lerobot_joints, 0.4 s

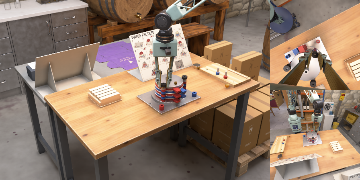R joints -31 32 97 0 51 66, 703 395 124, 1 0 -100, 58 82 0, 29. Torso joints 40. Camera -433 1355 899, 72 -49 -48, -57 -82 -2
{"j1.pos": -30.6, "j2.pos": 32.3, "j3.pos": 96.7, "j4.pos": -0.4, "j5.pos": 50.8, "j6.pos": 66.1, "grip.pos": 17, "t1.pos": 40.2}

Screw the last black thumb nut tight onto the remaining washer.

{"j1.pos": -30.7, "j2.pos": 32.2, "j3.pos": 96.8, "j4.pos": -0.3, "j5.pos": 50.8, "j6.pos": 100.6, "grip.pos": 11, "t1.pos": 40.2}
